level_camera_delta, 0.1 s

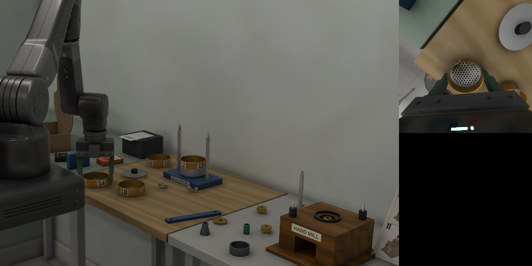R -297 637 1868, 0 100 0, 100 0 8, 79. Base. Camera 658, 1 25 97, 100 -3 0

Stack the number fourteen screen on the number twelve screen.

R501492501500500500490 B500500500
